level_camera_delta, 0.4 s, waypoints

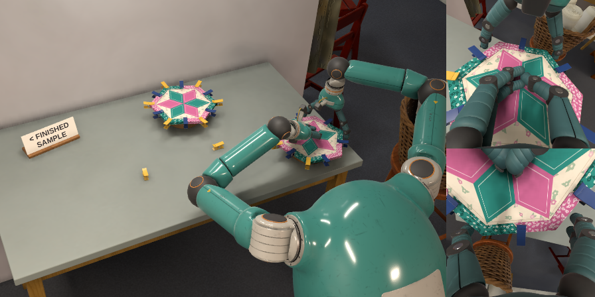R 417 1319 1607, 0 100 1, -73 -1 69, 126, tips 0 -86 139, 12 85 140, -12 84 140. L 359 1297 1540, 57 55 60, 77 -12 -62, 0, tips 0 8 144, 12 -2 146, -12 1 141. Base. Camera 2182, 3 67 74, 100 -5 0

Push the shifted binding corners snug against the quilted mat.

R504466497500505500500t500500500i500499500m500500500 L500514500498500501500t500499500i500500500m500491505 B500500500
